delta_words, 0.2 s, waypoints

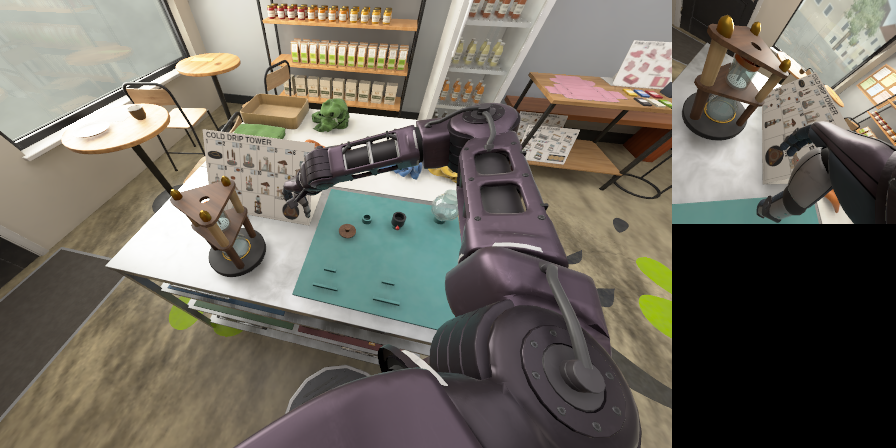R -103 449 417, 0 100 2, -70 -1 72, 63, tips 12 1 104, 20 77 105, 5 77 106, -8 34 55, -18 33 50. Base. Head -28 52. Camera 1507, 0 78 62, 100 0 0

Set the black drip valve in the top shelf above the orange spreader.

R right 49 down 20 away 16 tipaway 0t500500500i500500500m500500500r500500500l500500500 B500500500
